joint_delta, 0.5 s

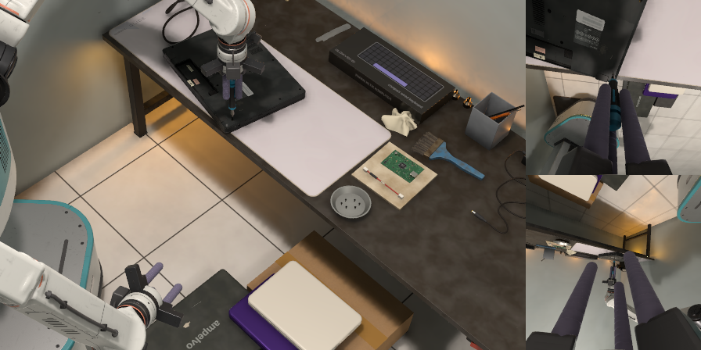R joints 157 27 -14 131 72 -52 -9, 472 -185 160, 22 79 -57, -70 -28 -66, 48. L joints 143 45 20 101 -38 -72 -69, 589 369 131, 0 0 -100, 91 -41 0, 17. Torso joints 314. Camera 648 -1043 1582, 1 62 -78, 100 2 3

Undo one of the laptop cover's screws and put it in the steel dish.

L495500499501495508500483
